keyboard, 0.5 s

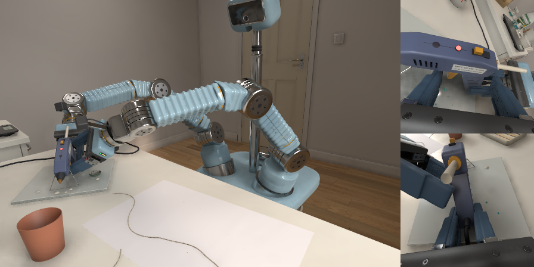R -377 251 650, 26 56 -79, -95 0 -31, 25. L -346 226 612, -87 46 18, -14 -59 80, 78. Camera 1033, -1 28 96, 100 4 0

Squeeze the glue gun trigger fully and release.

R> x24 L> a1 w1 x38
